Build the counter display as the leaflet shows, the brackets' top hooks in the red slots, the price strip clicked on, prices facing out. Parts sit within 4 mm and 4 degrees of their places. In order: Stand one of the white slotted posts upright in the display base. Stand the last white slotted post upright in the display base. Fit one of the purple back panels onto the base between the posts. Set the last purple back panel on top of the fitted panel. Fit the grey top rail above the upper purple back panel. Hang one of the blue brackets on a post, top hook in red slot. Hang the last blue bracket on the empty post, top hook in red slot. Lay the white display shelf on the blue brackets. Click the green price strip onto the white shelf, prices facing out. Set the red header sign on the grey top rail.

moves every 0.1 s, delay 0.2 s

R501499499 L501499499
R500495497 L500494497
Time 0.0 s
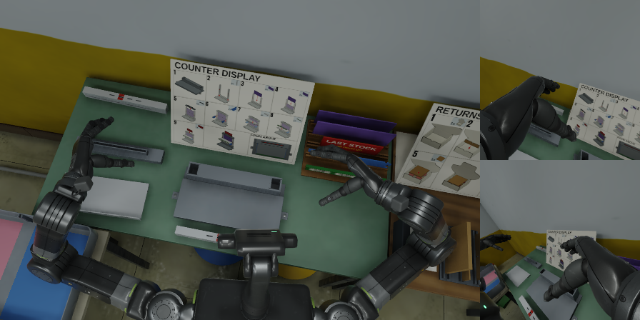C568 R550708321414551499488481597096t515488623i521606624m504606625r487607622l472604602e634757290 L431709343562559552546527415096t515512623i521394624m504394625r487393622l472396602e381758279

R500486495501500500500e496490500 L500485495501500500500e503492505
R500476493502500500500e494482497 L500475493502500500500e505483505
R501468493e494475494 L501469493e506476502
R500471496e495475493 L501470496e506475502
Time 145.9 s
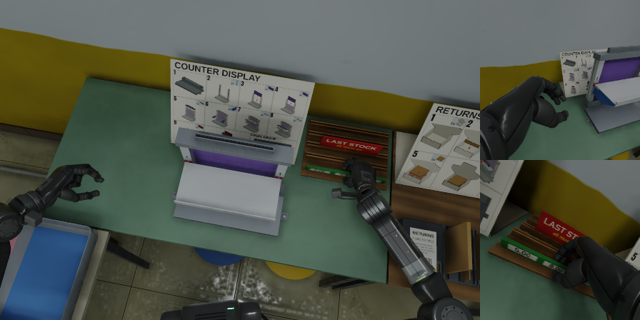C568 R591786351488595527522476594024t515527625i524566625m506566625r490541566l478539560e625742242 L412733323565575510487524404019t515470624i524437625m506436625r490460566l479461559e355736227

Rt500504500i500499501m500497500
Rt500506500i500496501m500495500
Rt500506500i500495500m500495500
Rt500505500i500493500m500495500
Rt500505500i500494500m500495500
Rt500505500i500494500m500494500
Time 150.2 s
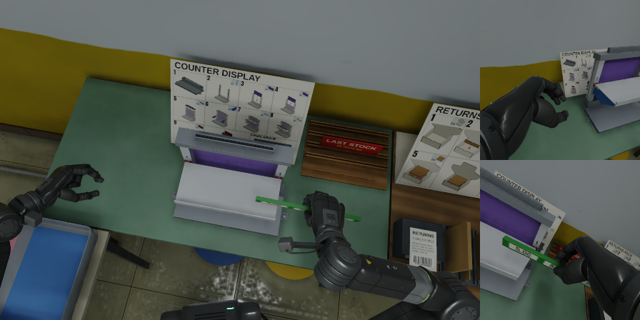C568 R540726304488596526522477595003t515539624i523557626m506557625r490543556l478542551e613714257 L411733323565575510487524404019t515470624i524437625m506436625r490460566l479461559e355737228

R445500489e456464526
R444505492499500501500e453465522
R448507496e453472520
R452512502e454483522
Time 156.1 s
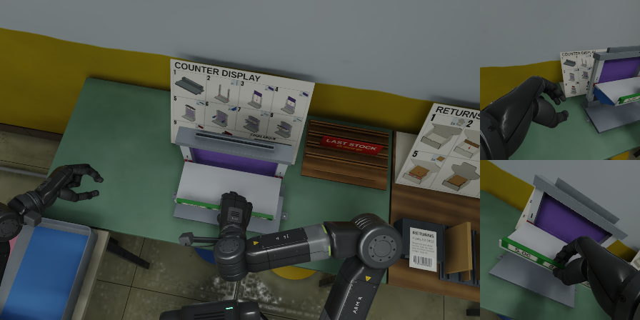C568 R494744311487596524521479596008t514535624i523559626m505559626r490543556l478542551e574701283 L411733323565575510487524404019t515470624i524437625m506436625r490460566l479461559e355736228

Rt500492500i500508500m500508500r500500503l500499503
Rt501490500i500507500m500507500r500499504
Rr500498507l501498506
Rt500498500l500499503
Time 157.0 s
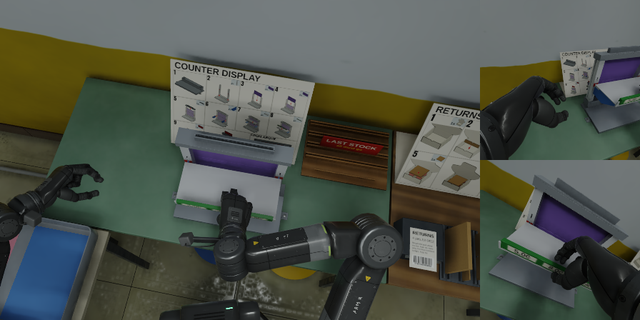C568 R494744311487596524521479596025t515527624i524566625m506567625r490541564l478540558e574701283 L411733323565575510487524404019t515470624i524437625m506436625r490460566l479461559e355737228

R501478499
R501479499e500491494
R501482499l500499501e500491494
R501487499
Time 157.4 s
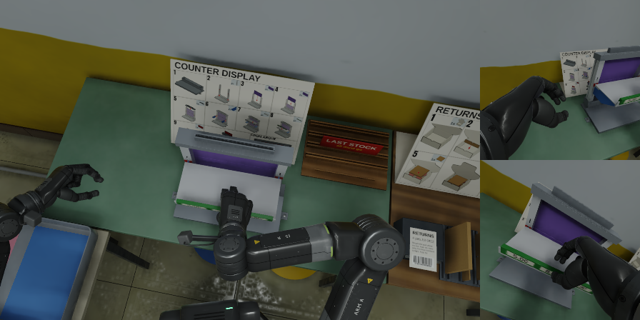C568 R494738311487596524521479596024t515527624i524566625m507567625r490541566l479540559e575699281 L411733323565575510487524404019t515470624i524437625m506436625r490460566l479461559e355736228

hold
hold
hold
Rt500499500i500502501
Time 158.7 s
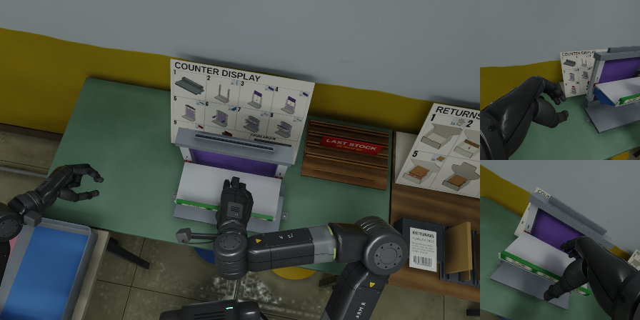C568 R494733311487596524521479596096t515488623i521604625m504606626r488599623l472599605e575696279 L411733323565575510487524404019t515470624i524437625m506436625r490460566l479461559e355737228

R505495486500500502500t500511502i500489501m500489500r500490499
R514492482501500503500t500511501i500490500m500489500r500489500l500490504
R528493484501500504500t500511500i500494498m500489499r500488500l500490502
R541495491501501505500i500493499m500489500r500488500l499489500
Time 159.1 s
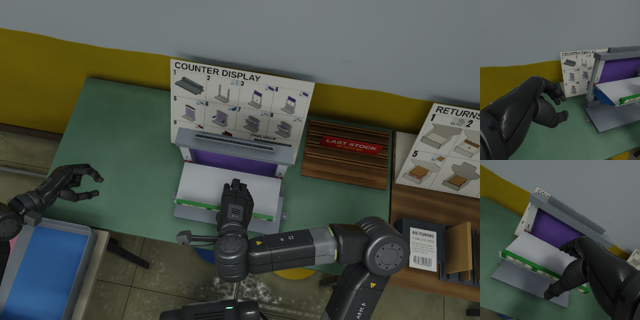C568 R495732309486596524521480596091t515492624i521597627m504600626r488598621l473593608e575696279 L411733323565575510487524404019t515470624i524437625m506436625r490460566l479461559e355737228

R550498499501501505500i500489500m500488500r500488500l499493499e553519478
R555500506500500505500t500503498i500487500m500488500r500488500l499496498
R555502511500500506500t500509500i500488500m500488500r500488500l500494499
R554504514501501506500t500512500i500488500m500488500r500488500l500489500
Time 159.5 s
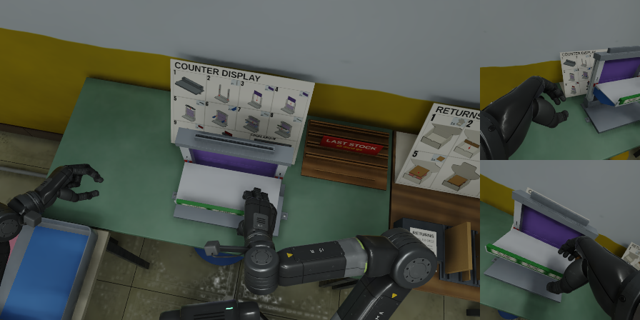C568 R509730305480595526523479595066t515504625i521585625m504585626r488583621l473579610e592701272 L411733323565575510487524404019t515470624i524437625m506436625r490460566l479461559e355737228

R553505517501501506500t500512500i500488500m500488500r500488500l500489500
R552506520501500505500t500511500m500489500r500495500l500495500
R551507522501500505500t500511500i500494500m500494500r500496500l500497500e531531462
R550508523501501506500t500511500m500497500
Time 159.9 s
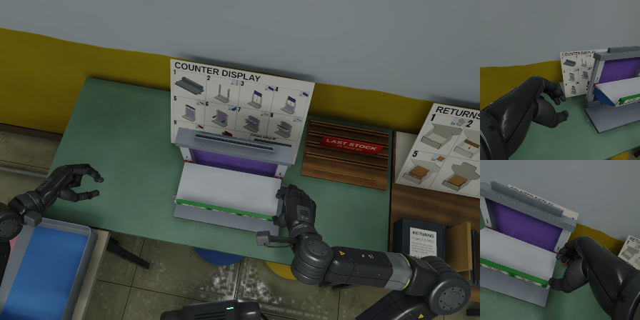C568 R531732311472592526525481595039t515516624i521569626m504569626r488567622l472568609e613716259 L411733323565575510487524404019t515470624i524437625m506436625r490460566l479461559e355737228

R549508525502501506500t500505499i500496499m500498499
R548510527502501506500t502519494i500489496m500494497
R547511528501501506500t500503500i501500500m500501500
R545512530501501506500t501511497i500496499m500498499
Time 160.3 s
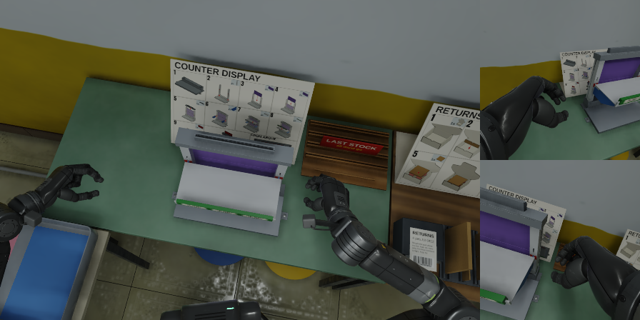C568 R554736322464589528527481594018t515529624i521561625m504562625r488563622l472565609e625730241 L411733323565575510487524404019t515470624i524437625m506436625r490460566l479461559e355737228

R543513531502501506500t502520492i499491497m500495498
R542515533502501506500t499495502i500504501m500502501
R540515535501501506500m500504502
R537516537501501506500
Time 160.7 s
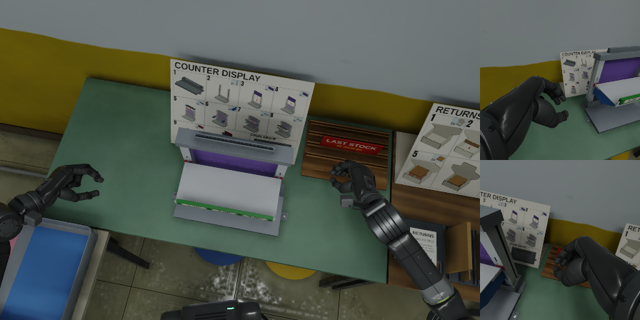C568 R572741335457585530530482594000t516545619i520555623m504558623r488563622l472565609e627735236 L411733323565575510487524404019t515470624i524437625m506436625r490460566l479461559e355737228

R533518538502501505500e497500512
R530519540502501505500
R526519541502501506500
R520520539501500506500
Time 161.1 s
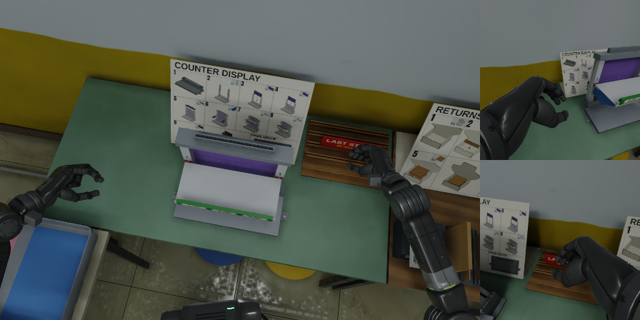C568 R587749351450581531532484593016t515531624i521562625m504562625r488563622l472565609e626736241 L411733323565575510487524404019t515470624i524437625m506436625r490460566l479461559e355737228

R515518535501500505500
R510514529501501504500
R506510521
R502506513501501501500
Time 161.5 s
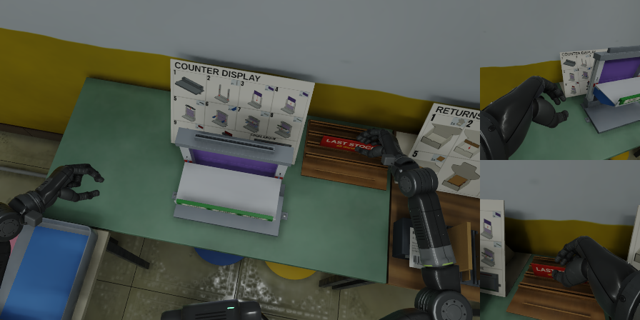C568 R595757367444576532533485593016t515531624i521563625m504563625r488563622l472565609e621738252 L412733323565575510487524404019t515470624i524437625m506436625r490460566l479461559e355737228

R500502506
hold
R500498499
hold
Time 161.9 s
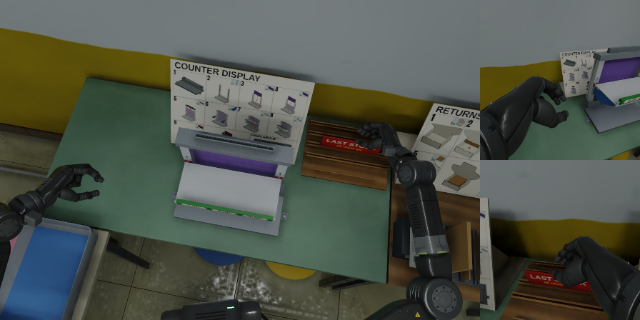C568 R597760372443575533534485593016t515531624i521563625m504563625r488563622l472565609e620739255 L412733323565575510487524404019t515470624i524437625m506436625r490460566l479461559e355737228

hold
hold
R499498499
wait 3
R498505499
R496513500500499501500
R497519500
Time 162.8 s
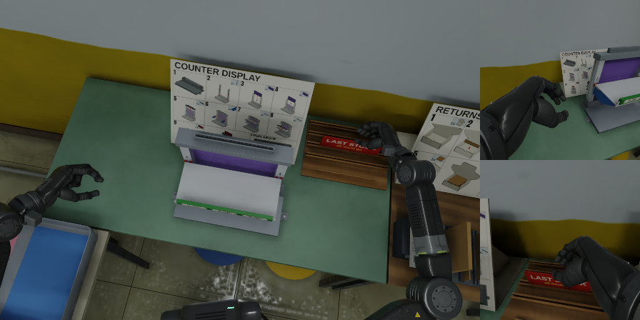C568 R596759372443575533534485593016t515531624i521563625m504563625r488563622l472565609e620739255 L411733323565575510487524404019t515470624i524437625m506436625r490460566l479461559e355737228

R499520500
R500520499
R500519498
R500517499
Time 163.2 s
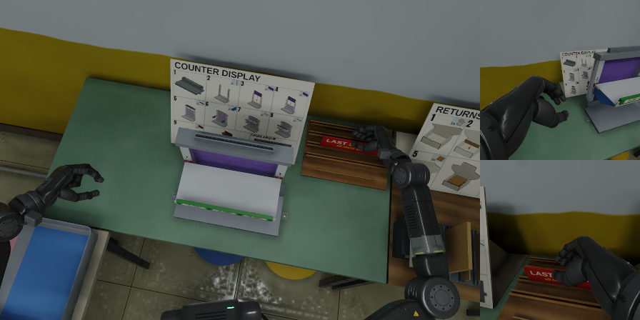C568 R595768372442575533533485593016t515531624i521563625m504563625r488563622l472565609e620743255 L411733323565575510487524404019t515470624i524437625m506436625r490460566l479461559e355737228

R500513499e499501502
R499506499
hold
hold
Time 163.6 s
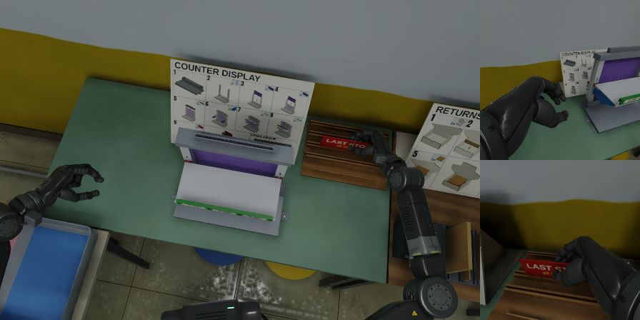C568 R595774372442575532533485593016t515531624i521563625m504563625r488563622l472565609e620744255 L412733323565575510487524404019t515470624i524437625m506436625r490460566l479461559e355736227

hold
Rt500507500i500493500m500493500
Rt501512499i500491500m500492500
Ri500493500
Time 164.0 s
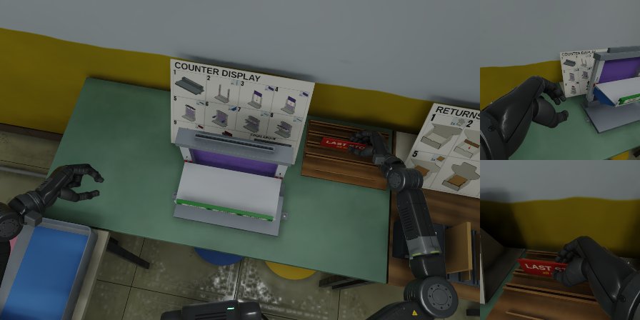C568 R595775372442575533533485593013t515533625i521561625m504561625r488563622l472565609e620744255 L411733323565575510487524404019t515470624i524437625m506436625r490460566l479461559e355736227

hold
Rt501507498i500497500m500497500
Rt501511496i500496499m500495499
Rt502513494i499495498m501494498
Rt502515493i499494497m501493497
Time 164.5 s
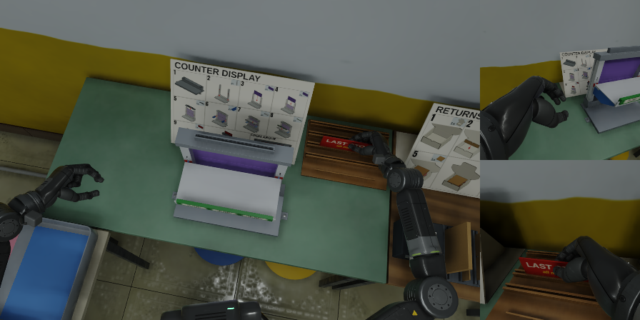C568 R595774372442575533533485593001t515540624i521556626m504556626r488563622l472565609e620744255 L411733323565575510487524404019t515470624i524437625m506436625r490460566l479461559e355736227

Rt502517492i499493497m501493496
Rt502519492i499492497m500492495
hold
hold
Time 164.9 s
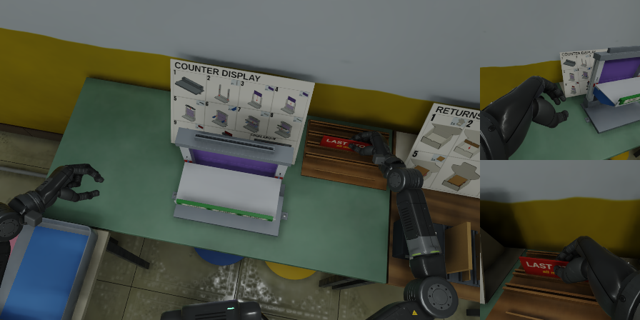C568 R595774372442575533533485593000t515542623i520556626m504555626r488563622l472565609e620744255 L411733323565575510487524404019t515470624i524437625m506436625r490460566l479461559e355736227

R500492499
R501485499
R501480499
R500479499t504518492i502497499m500498499
R500476499i502496499m501497499
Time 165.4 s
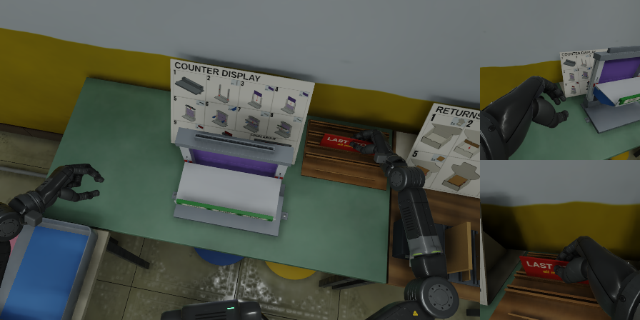C568 R595771372442575533533485593000t515542623i520556626m504556626r488563622l472565609e620743255 L412733323565575510487524404019t515470624i524437625m506436625r490460566l479461559e355736227

R500474499i502492498m501496499
R500476499i499487497m501493498
R499481499t501515493i498487496m500490496
R500489499m500488495
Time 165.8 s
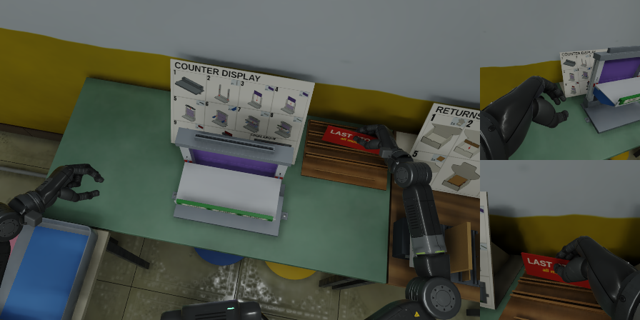C568 R595761372442575533533485593000t518544622i524558627m505557627r488563622l472565609e620740255 L411733323565575510487524404019t515470624i524437625m506436625r490460566l479461559e355736227

hold
hold
hold
R495491498
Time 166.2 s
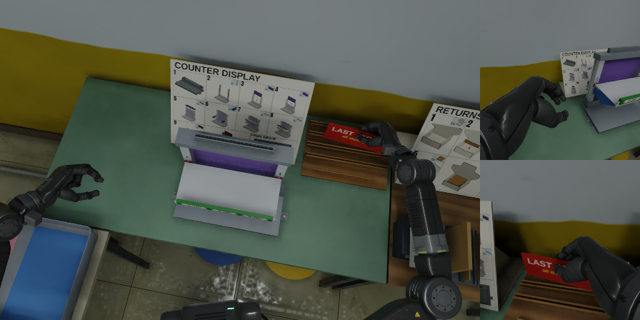C568 R595758372442575533533485593000t518543623i523557627m504554626r488563622l472565609e619739256 L411733323565575510487524404019t515470624i524437625m506436625r490460566l479461559e355736227

R489482496
R482473494501500499500
R476469491501499499500
R469465489e499485500
R465462488502499500500e498483502
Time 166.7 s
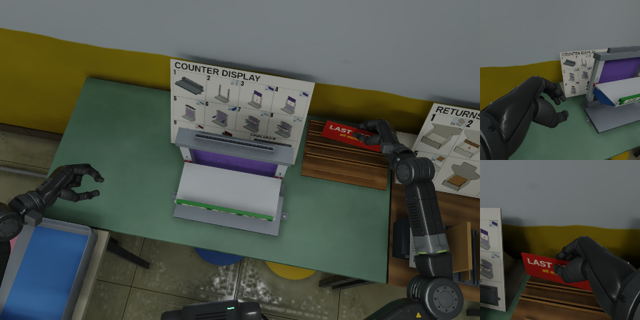C568 R590751371443575533533484593000t518543623i523557627m504554626r488563622l472565609e620736255 L412733323565575510487524404019t515470624i524437625m506436625r490460566l479461559e355736227

R462461488502499500500
R461460487502498499500
R461462487502498499500
R461462487
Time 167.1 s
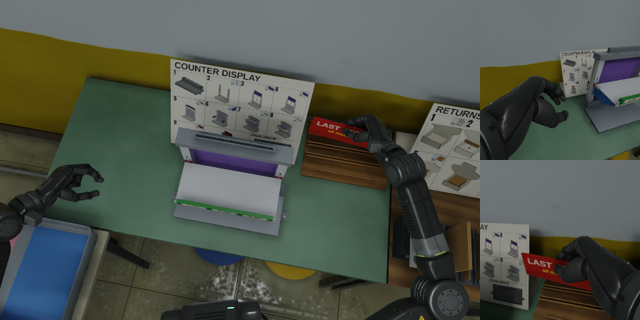C568 R575736366442575534532482593000t518543623i523557627m504554626r488563622l472565609e618730256 L411733323565575510487524404019t515470624i524437625m506436625r490460566l479461559e355737228

R460463487502499500500
R459463487e489481511
R459464486502498499500e487479510
R459463486e485477511
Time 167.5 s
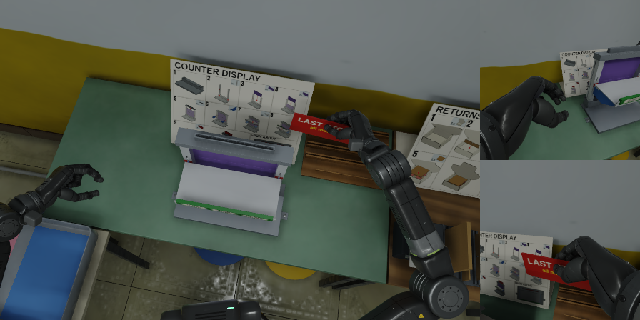C568 R559721361443574535530480593000t518543623i523557627m504554626r488563622l472565609e615723260 L411733323565575510487524404019t515470624i524437625m506436625r490460566l479461559e355736227

R459466486502499499500e483480513
R458465487502499500500e481477512
R457467486502499500500
R458466485502499500500
